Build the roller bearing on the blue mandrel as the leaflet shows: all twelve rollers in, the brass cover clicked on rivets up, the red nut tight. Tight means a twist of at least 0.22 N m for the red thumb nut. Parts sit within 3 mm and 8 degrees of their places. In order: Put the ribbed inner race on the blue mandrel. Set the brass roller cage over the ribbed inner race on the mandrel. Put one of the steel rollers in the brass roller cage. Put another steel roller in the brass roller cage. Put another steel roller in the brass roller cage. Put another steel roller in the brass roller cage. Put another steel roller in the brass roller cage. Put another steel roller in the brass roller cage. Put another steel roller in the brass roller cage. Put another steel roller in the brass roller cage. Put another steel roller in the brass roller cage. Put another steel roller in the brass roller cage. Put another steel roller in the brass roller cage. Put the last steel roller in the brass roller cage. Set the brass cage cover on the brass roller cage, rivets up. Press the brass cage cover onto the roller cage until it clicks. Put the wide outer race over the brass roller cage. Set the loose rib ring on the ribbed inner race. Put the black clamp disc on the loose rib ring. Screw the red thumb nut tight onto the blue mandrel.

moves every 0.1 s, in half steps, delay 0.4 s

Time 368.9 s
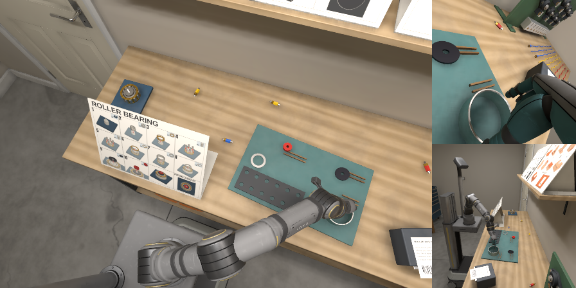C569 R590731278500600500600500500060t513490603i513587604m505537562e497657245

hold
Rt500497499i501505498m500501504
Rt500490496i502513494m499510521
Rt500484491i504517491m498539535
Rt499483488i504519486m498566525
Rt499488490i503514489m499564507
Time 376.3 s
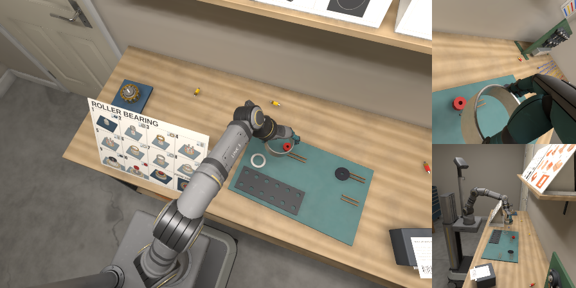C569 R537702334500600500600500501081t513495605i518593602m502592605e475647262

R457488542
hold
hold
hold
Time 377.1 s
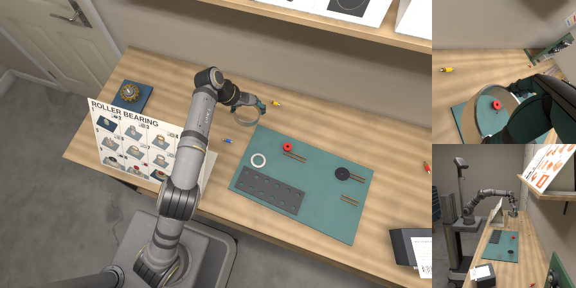C569 R516698354500600500600500501081t514495605i518593602m503592605e473653274

B500516500
B500526500
B501535499
B501543499
Rt502538500 B501550499
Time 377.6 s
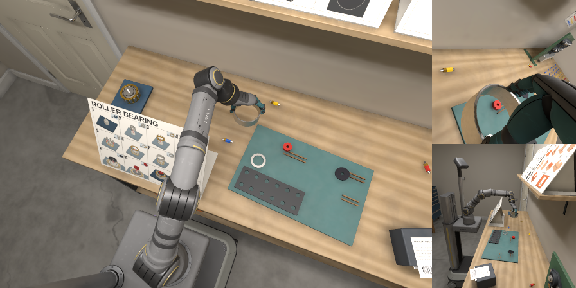C569 R515698354500600500600500501081t513496605i518594602m503593604e471653275

B500557500
B501563500
B501568500
B501572499
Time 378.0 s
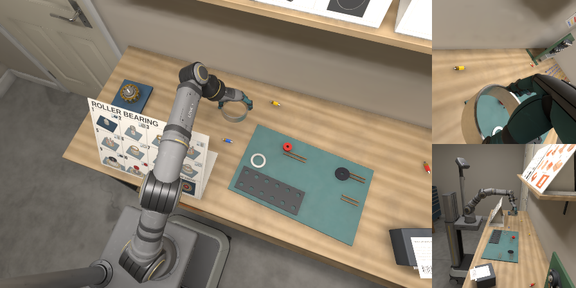C569 R502698360500600500600500501081t513496605i518594602m503593604e456653281

B501575499
B501576499
B501577499
B501577499
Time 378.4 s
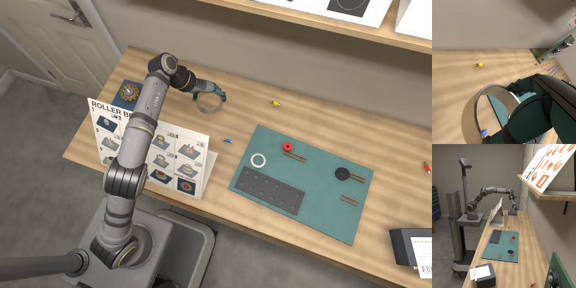C569 R478698369500600500600500501081t513496605i518594602m503593604e431653290

B501575499
Rt503539499i497474505m501489500 B501572499
B501568499
B501564500
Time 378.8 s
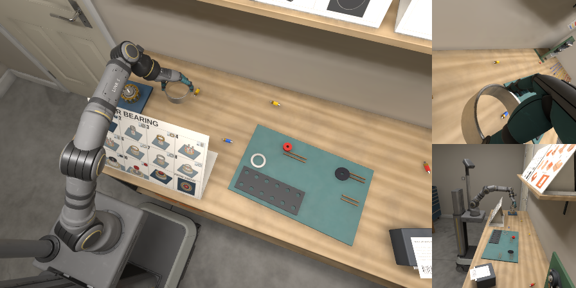C569 R450698380500600500600500500081t513496605i518594602m503593604e403653302

B501558500
B501551500
Rt500538499i499473506 B501544499
B500536499
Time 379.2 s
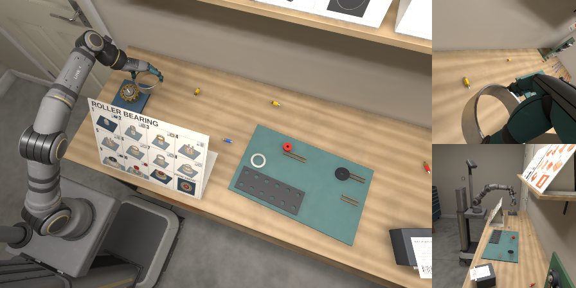C569 R424698390500600500600500500081t514497605i517594602m503594603e377653312

B500527500
B500518500
hold
hold
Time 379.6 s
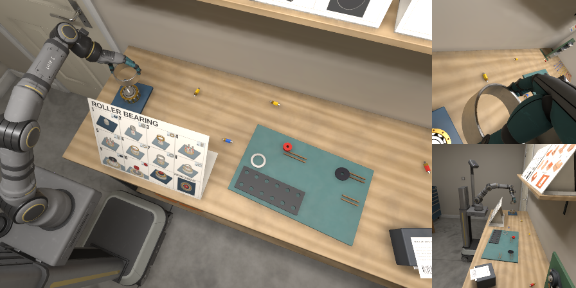C569 R405698397500600500600500500081t514497605i518595602m503594603e360653319

hold
hold
hold
R497520500t500538499m502489502
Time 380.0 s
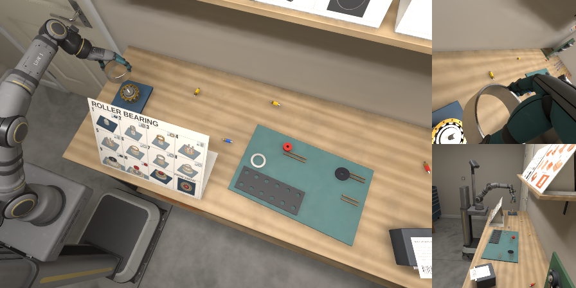C569 R399698400500600500600500500081t513497605i518595602m503594603e356653320

R496544501
R493568504
R491580505
R491586505
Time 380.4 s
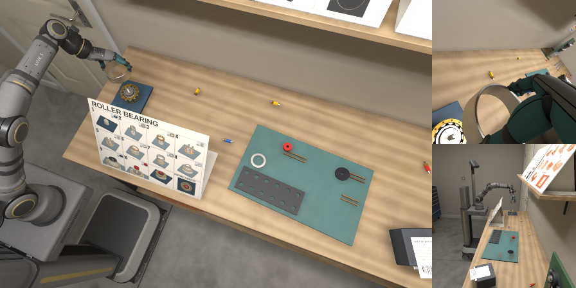C569 R400698400500600500600500500081t513497605i518595602m503594603e356653320

R491588505
R490584503
R491576502t503538499
R494552502
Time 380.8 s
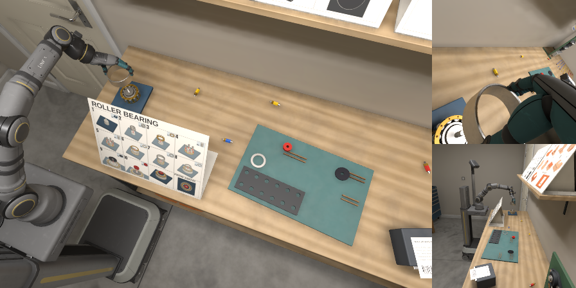C569 R399707400500600500600500500081t512497605i518595602m504594603e356654321

hold
hold
hold
hold
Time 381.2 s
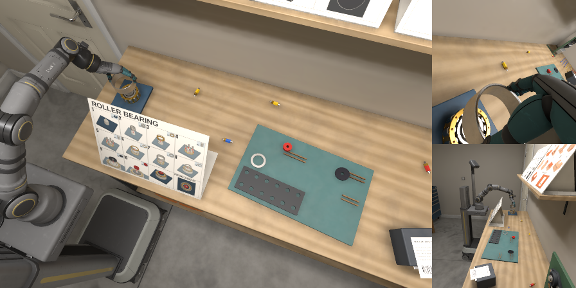C569 R397720401500600500600500500081t512497605i518595602m504594603e357656323

hold
R500518497503500497500
R499536496507500496500
R499548496509500495500
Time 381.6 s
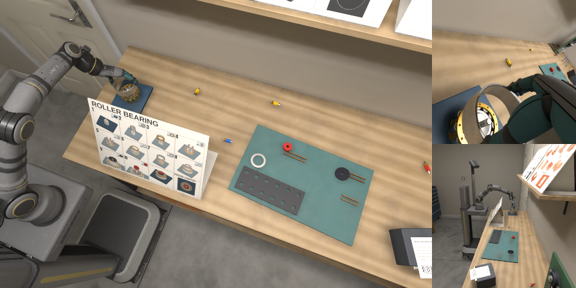C569 R397723401500600500600500500081t513497605i518595602m504594603e357656324

R499546496
R500540497
R500536497e509510508
R500534500
R500534500
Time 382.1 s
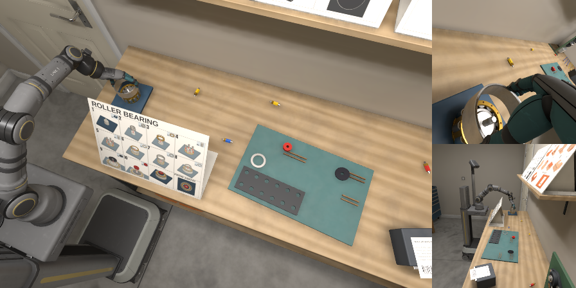C569 R397728401502600503600498500081t513497605i518595602m504594603e357656324

R500532500
R502530499i497472506m501489501
R502522499
hold
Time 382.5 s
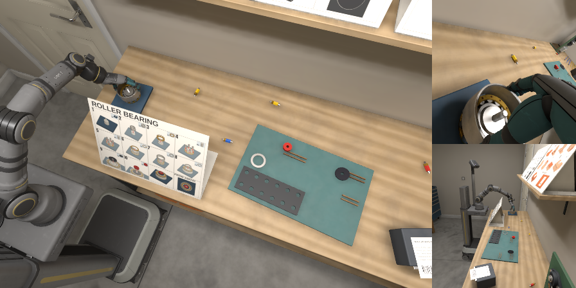C569 R397734401502600504600498500081t513497605i518595602m504594603e358657325

hold
hold
hold
hold
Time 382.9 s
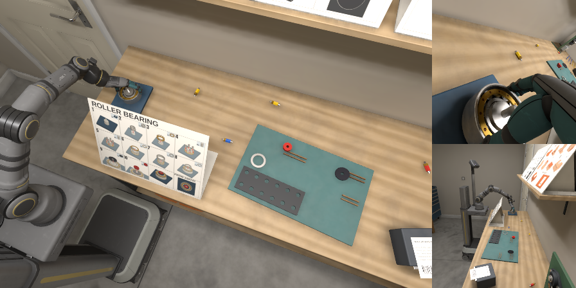C569 R397738401502600504600498500081t513497605i518595602m503594603e358659326

Rt501519502i499486505m501494501
Rt500499500i500499500m500500501
R500496500i500500499m500501500
R500492500t500499500i500501499m500502499
R500466500i500502499m500502498
R500438500t500499500i500503499m500503498
R502418499t500490495i500506495m500507494
R502414499t500482491i500509492m500512490
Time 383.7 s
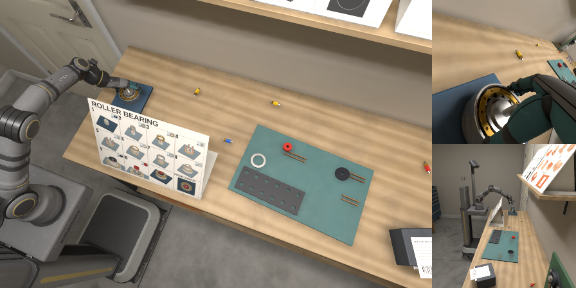C569 R397738401502600504600498500081t513494605i518596600m503596603e358659326

R502436499t500481489i500509492m500511490
Rt498487492i500505496m500506495
Rt500493495i500501500m501500500
R500494500i500499501m500497503
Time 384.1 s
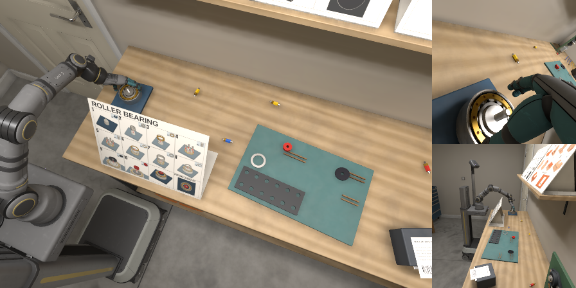C569 R397730401502600504600498500081t513489603i518601598m503601599e357656323

hold
Rm500499501
hold
Rt500502501i499497502m500494502
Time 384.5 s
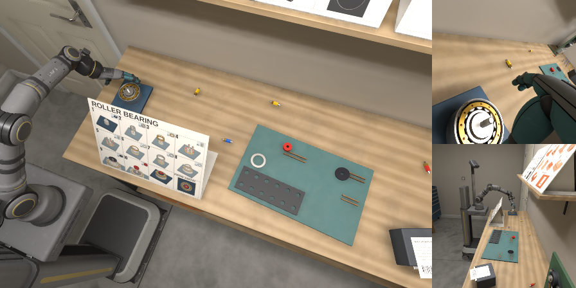C569 R397724401502600504600498500081t512473593i518607592m503608592e356655322

Rt500507505i498492506m500468504
Rt501512508i496487509m501441489
Rt501514509i496486509m501442473
Rt500511506m501463468
hold
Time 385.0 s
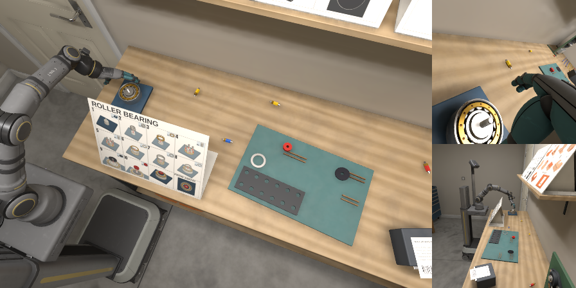C569 R397724401502600504600498500081t513473593i517605594m503603595e356654322

Rt499503501
Rm501498495
R502494499t500503501i500497501
R506474498503494500500t500508501i500492499
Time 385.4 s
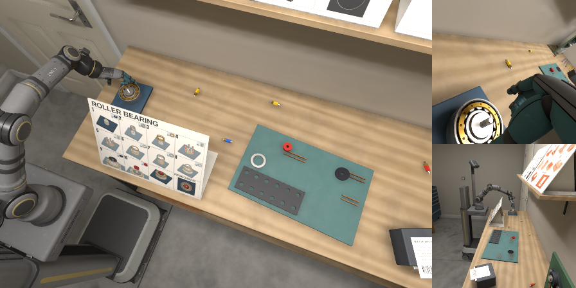C569 R397724401502600504600498500065t514487602i513590604m504539570e356654322

R513446494507488502500t500511498i500490496m500500499
R538422486511478504500t500509496i500495497
R563410475515470505500t500505495i500498496
R578418471515470505500t500509501i500492500m500500499
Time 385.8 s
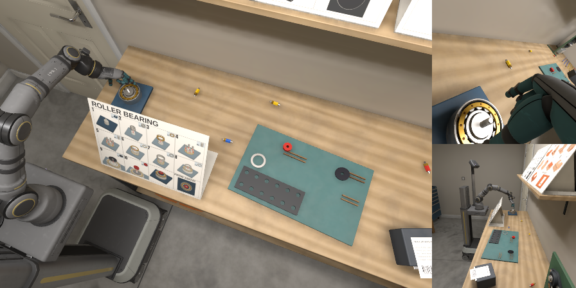C569 R397723401502600504600498500059t513490604i513586605m505536563e356654322

R576434472514474504500t500500499i500499498m500500499
R553458482t497499499m499500500e516488463
Rt498497498m500500501
Rt500498499
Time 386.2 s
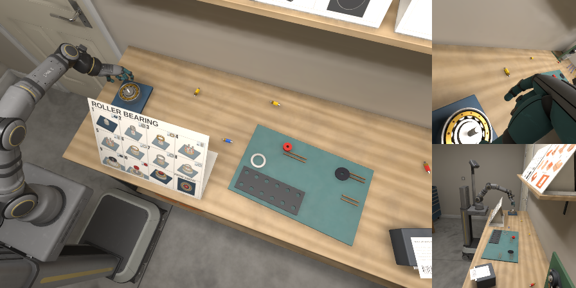C569 R402713399500600509599499511043t513502600i513577601m505537563e357649313

hold
hold
R502500499
hold
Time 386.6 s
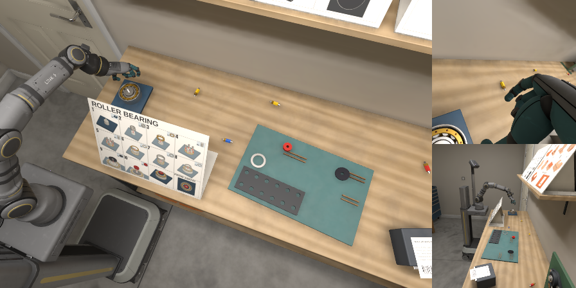C569 R410706396497599514598500519042t511502600i513577600m505537563e358647309

B500496500
B500488500
B500479500
B500470500
B500461501
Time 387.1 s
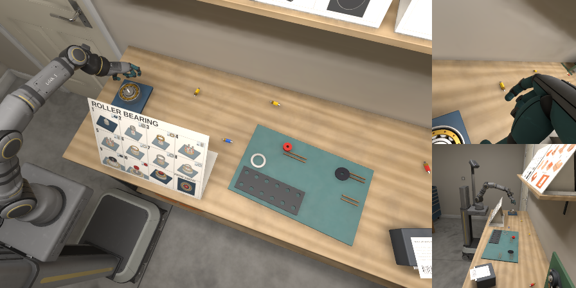C569 R410706396498599514598500520043t513501600i513577600m505537563e359647309

B499453501
B499446501
B499440501
B500434501
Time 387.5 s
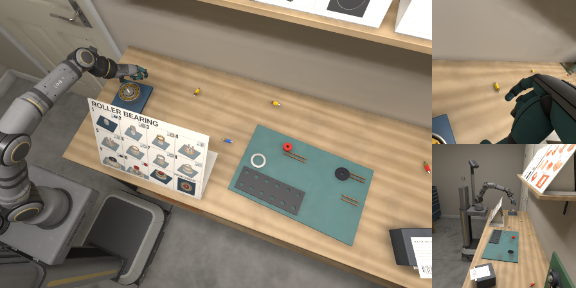C569 R420706392498599514598499520043t513501600i513577600m505537563e369647305

B500430501
B500427501
B499424501
B499423501
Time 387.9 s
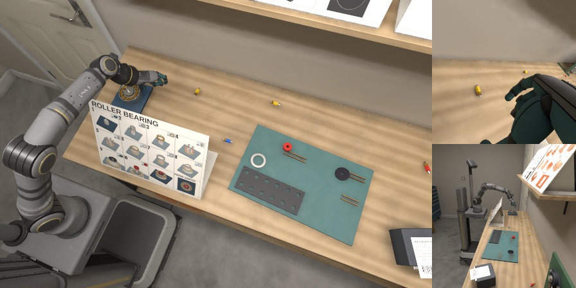C569 R442706384498599514598500520043t513501600i513577600m505537563e391647296

B499423501
B500424501
B500426501
B500429500
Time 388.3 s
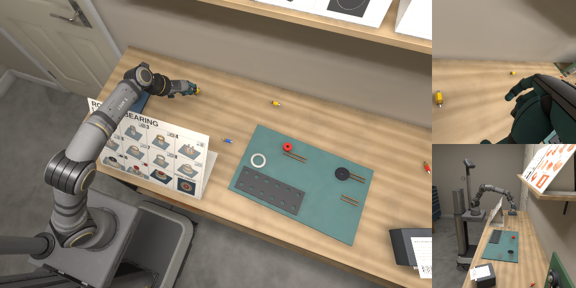C569 R469706373497599514598500520043t513501600i513577600m505537563e418647286

B499434500
B499440501
B499446501
B500453501
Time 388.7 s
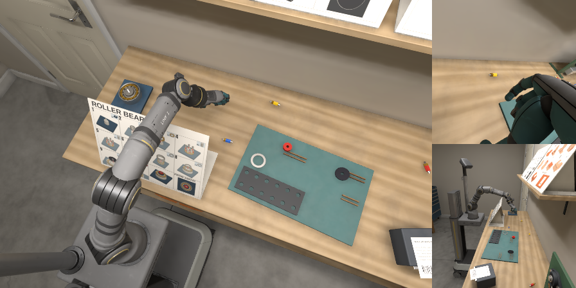C569 R497706363497599514598500520043t513501600i513577600m505537563e446647275

B500461500
B500470500
B500478500
B500487501
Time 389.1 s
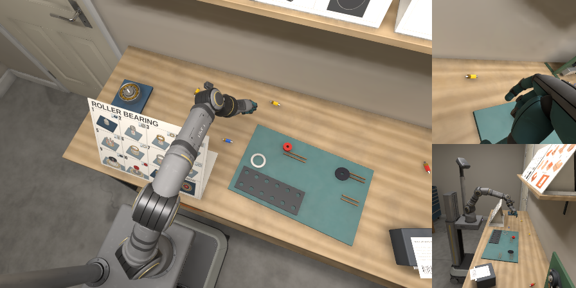C569 R517706354497599514598500521043t513501600i513577600m505537563e467647267

hold
hold
hold
hold
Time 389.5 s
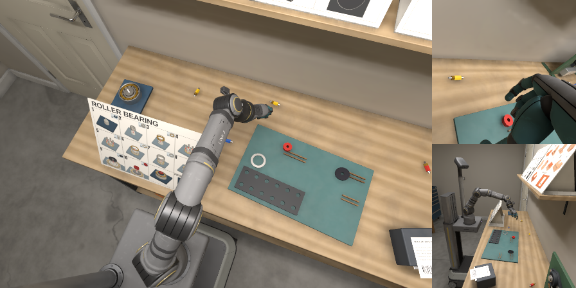C569 R527706351497599514598500521043t513501600i513577600m505537563e476647264

hold
R516498484
R533500468501498502500
R553508438504492502500
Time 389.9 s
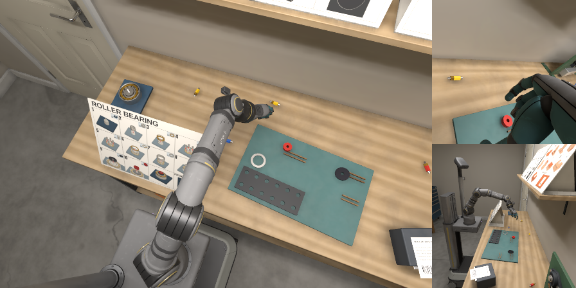C569 R526706351497599514598500521043t513501600i513577600m505537563e476647264

R561524413508486504500
R550556394511478504500
R529584388514474504500
R505602394514474504500
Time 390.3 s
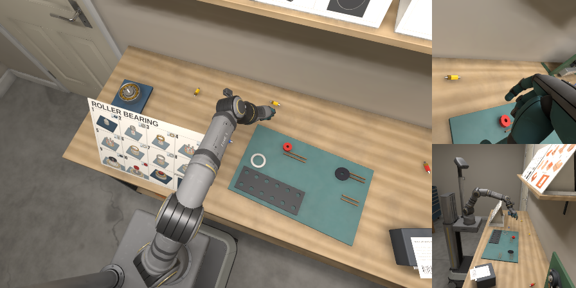C569 R529706348497599515598500522043t513501600i513577600m505537563e476646261

R490604407512478505500
R483590426
R484572446505492503500
R486546467
